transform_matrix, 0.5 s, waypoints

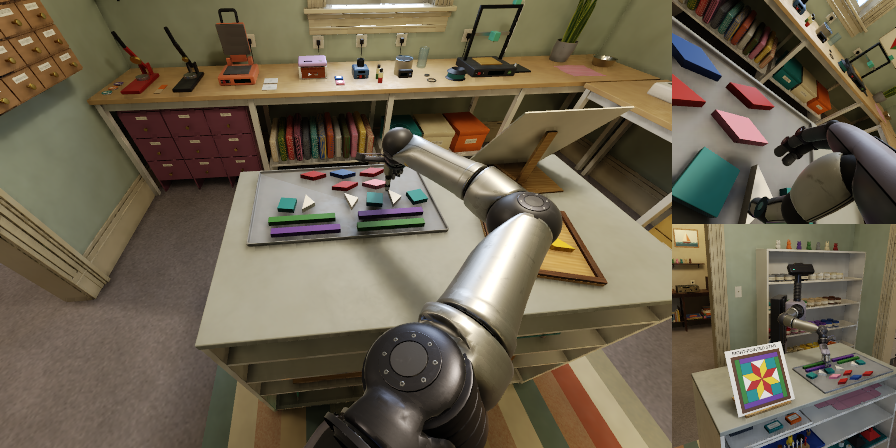R 375 -637 77, -1 1 -100, 36 -93 -1, 45, tips 13 11 105, 20 68 105, 6 68 106, -8 34 55. Base. Head -50 47. Camera 101 -64 553, 44 -52 -73, -77 -64 0
matrix: 0.934 0.357 -0.007 0.375 0.357 -0.934 0.005 -0.637 -0.005 -0.007 -1.000 0.077; gripper: 0.045; thumb: 0.013 0.011 0.105; index: 0.020 0.068 0.105; middle: 0.006 0.068 0.106; ring: -0.008 0.034 0.055
base: 0.000 0.000 0.000
head: -0.874 0.820

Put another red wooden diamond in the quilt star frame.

matrix: 0.851 0.525 -0.003 0.509 0.525 -0.851 0.001 -0.600 -0.002 -0.002 -1.000 0.058; thumb: 0.013 0.010 0.105; index: 0.020 0.067 0.105; middle: 0.006 0.069 0.106; ring: -0.008 0.034 0.056
